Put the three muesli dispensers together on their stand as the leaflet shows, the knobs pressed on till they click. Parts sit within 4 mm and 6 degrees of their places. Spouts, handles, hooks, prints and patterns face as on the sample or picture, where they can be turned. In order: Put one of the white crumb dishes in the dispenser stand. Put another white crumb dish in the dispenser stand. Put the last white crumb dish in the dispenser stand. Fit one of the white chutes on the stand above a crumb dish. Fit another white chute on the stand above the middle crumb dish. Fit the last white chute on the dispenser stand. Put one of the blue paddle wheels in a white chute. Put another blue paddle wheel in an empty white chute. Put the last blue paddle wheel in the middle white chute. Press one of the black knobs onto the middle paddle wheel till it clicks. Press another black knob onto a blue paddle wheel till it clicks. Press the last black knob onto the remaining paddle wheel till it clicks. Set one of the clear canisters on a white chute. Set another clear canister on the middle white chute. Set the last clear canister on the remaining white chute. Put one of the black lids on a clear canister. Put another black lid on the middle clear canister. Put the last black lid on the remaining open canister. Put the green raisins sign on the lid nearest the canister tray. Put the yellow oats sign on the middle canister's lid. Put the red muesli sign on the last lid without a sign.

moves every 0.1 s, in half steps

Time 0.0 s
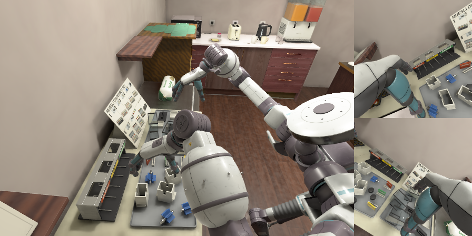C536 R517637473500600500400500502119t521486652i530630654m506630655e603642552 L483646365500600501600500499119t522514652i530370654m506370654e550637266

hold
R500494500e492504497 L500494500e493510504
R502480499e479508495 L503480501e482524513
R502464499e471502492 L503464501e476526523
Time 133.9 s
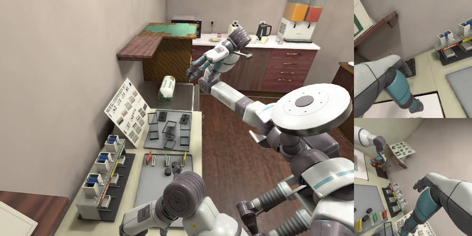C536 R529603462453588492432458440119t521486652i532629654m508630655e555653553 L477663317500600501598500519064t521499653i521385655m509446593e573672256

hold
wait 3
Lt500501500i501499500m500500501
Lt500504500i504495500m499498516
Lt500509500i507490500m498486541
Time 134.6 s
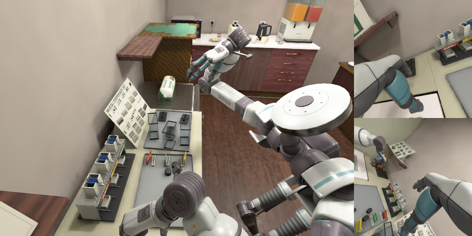C536 R529603462453588492432458440119t521486652i534630653m509630655e555653553 L477663317500600501598500519066t521500653i522383655m509446596e573672256

Lt500512499i509489500m499449557
Lt500510498i508492499m501436544
Li506495499m502445521
Lm502469502
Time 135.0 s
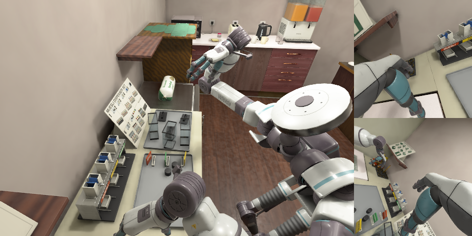C536 R529603462453588492432458440119t521486652i534630653m509630655e555653553 L477663317500600501598500519113t521512652i532372654m508386655e573672256

Lm501484500
Lt500501500
hold
R495502498t500502501i500497501m500498500 L501502506t500491502i500503501m500505500
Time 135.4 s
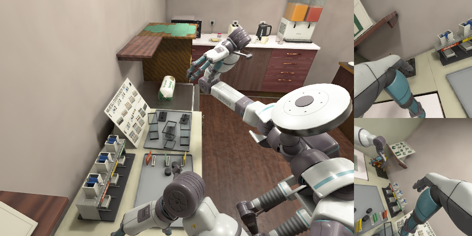C536 R529603462453588492432458440119t521486652i534630653m509630655e555653553 L477663317500600501598500519119t521514652i534370654m509370655e573672256

R479510488500504496500t500505501i500494501m500494500e506492504 L503508523t500487502i500506501m500509500e498504501
R455522478503508492500t500509501i500493501m500491500e502486499 L505518547500498500500t500485501i500509501m500512500e484508513
R431534465503514487500t500506501i500495500m500495500e495480494 L509528572500496500500t500488500i500510500m500511500e471512523
R413544456503516483500t500505501i500496500m500495500e474484479 L512538590500496500500t500490500i500510500m500511500e470496524
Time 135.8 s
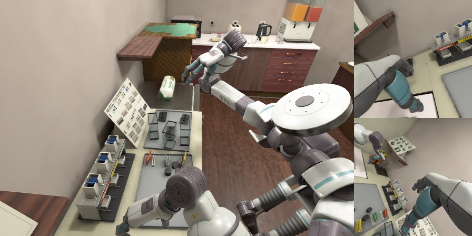C536 R521607458457590496426463444110t521493653i534623655m509623654e555651553 L478666325500600501598500520097t521498653i534380655m509382654e570673258

R404548452503516483500i500495500m500496500e455490464 L512540599500496500500t500490500i500510500m500511500e465486529
R402548453501516484500t500501500e455488464 L513538601500494500500t500489500i500510500m500511500e461484533
R404548452501518484500i500498500e459488463 L514538603t500489500i500511500m500511500e462476532
R405546454501518484500e451490455 L514538603500496500500t500491500i500511500m500511500e460472536
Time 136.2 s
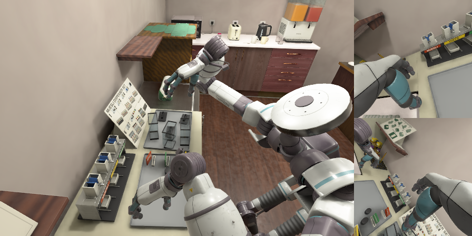C536 R502617449470595502416474453102t522496654i534618655m509619654e546648546 L481674346500600501597500524071t521486653i534393655m509396654e562670264

R404548452501518484500t500500499e455486455 L515538602500496500500t500498500i500511500m500505500e459470539
R402550451500518482500t500503500i500498500m500497500e458484456 L514540603500496500500t500499500i500504500m500505500e455470545
R402548453500518482500t499500500i500501500m500499500e454490449 L514538603500496500500t500498500i500504500e456464547
R402548453501518484500t500501500i500499500 L514538603502494499500t500501500i500501500m500501500e451468558
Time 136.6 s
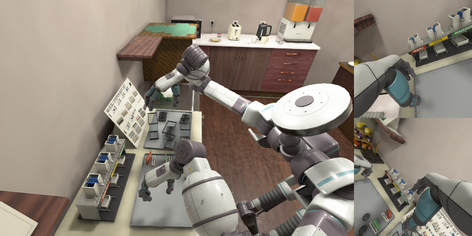C536 R483627439484599506408487464100t522497654i534617655m509617654e536645535 L483682368499600500596501527059t521482653i534401655m509403655e553663274

R402550453501518484500i500501500 L513538601502494499500t500496500i500504500m500502500e454462559
R403550450501518484500e457488441 L513540601500496500500t500499500i500502500m500501500e453466566
R403548450499518485500e463478445 L513538601500496500500t500496500i500502500m500502500e455460570
R402546453499518485500 L515540602500496500500t500499500m500499500e455462579
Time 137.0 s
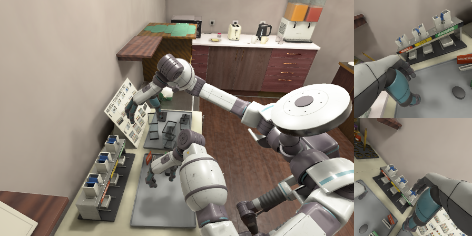C536 R464637429498600508403500476100t521497653i534618655m509618654e527643522 L486691389500600500595500530055t521480653i533404655m509405654e543656288

R403548455499516485500 L515536602501496502500m500499500e457458584
R402552453499516485500 L514538600501496502500t500501500m500499500e458478586
R402552453496518484500 L514538598500496500500e463470586
R402550453496518484500 L511538589502496499500e470468582
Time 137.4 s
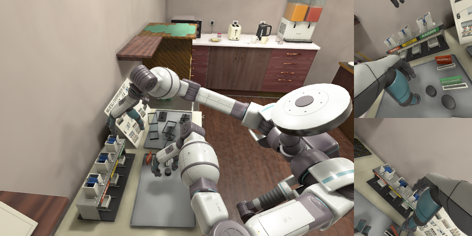C536 R444647419512599506402513488100t521497653i534618655m509618654e517644506 L489699410499600500594501534055t521480653i533405655m509404655e534649305

R403550455495518485500 L509538558
R405548454496518487500 L505534527
R409554452496518487500 L503524505
R419556455496514488500
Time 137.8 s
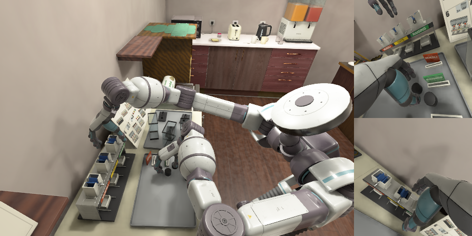C536 R426657410525597501403525500100t522497653i534618655m509618654e510644486 L490706418500600500594500535055t521480653i533405655m509404655e531649313

R447560475496510493500
R475560490
R494552501
R500540500 L501500502
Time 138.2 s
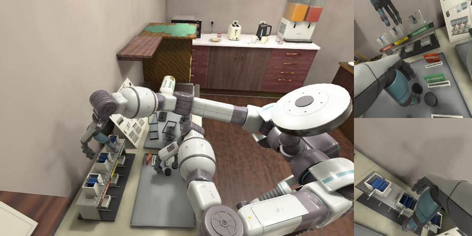C536 R419669406529596499404529504100t522497653i534618655m509618654e508648480 L490705418500600500594500534055t521480653i533405655m509404655e531649313

R501522497
R499508498500500500500
hold
hold
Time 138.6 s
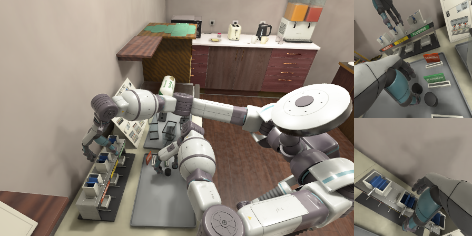C536 R418672406528596499404528504100t522497653i534618655m509618654e508650481 L490706418500600501594500534055t521480653i533405655m509404655e531649313

hold
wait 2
R500500500
hold
hold
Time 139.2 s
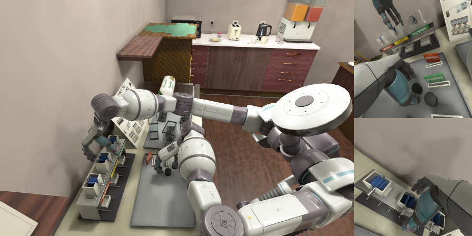C536 R419672406528596499404528504100t522497653i534618655m509618654e508650481 L490705418500600501594500534055t521480653i533405655m509404655e531649313

L501514497498496501500t500497500i500503500m500503500
L502528495t500494500i500507500m500506500
L502536495500496500500t500491500i500510500m500509500
L501532497t500489500i500511500m500510500
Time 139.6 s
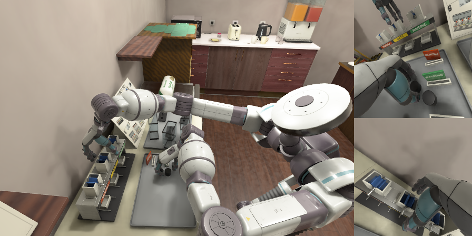C536 R419672406528596499404528504100t522497653i534618655m509618654e508650481 L490711417499600500593501537041t521473653i533413655m509411655e531651313

R500500500 L502520499t500489500m500511500
L500508500t500491500i500506500m500505500
Lt500501500i500501500m500505500
Lt501493498i499506499m500503499
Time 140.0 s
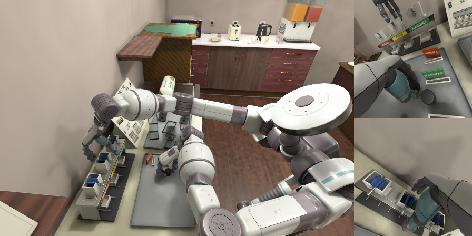C536 R419672406528596499404528504100t522497653i534618655m509618654e508650481 L490712417499600500593501537030t521468654i534417655m509419655e531653313

Lt503476492i498514495m499511495
Lt505460485i497521493m499516492
Lt505457482i497523491m499518491
Li497524491m499518492
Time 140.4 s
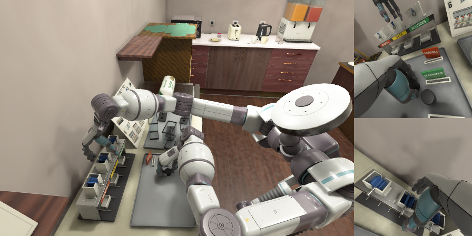C536 R419672406528596499404528504100t522497653i534618655m509618654e508650481 L490713417499600500593501537025t521465653i533419655m508421653e531653313

R500496500 L500496500i497524492e501492497
R503482496 L500478500500502500500e503480496
R504466491 L498458501498504501500t506460484m500518493e504468498
R506450486500502500500 L491454500492514497500t505463485i497523492m500517493
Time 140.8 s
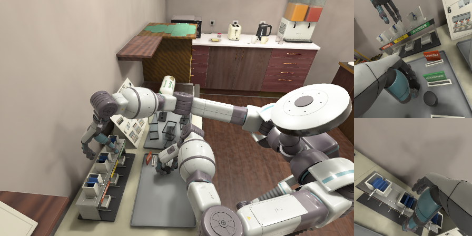C536 R419667405528596498404528504100t522497653i534618655m509618654e508648480 L490707417499600499594501535025t521465653i534418655m509421653e531650313

R508454485 L483464497484524495500t505465487i497521493m500515494
R504490489 L476476496480530492500t505468489i497520494m499514495
R499530498 L476484496480532492500t504470490i497518494m499513495
R497550504499500498500 L475488499479532493500t504472491i497518495m499512496
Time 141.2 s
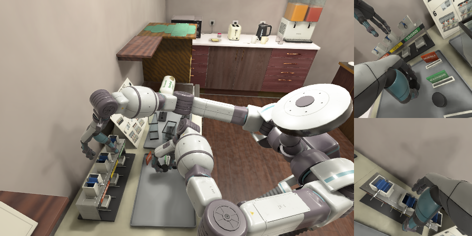C536 R420667403528596498404528505100t522497653i534618655m509618654e508646478 L485702416503599485599499514025t521465653i534418655m508421654e532644314

R499540503 L475488499479532493500t504474492i498517495m500511496
R502522499 L479488497480532492500i498516495e502472513
L479488495480532492500m500510496
L479486495479532495500
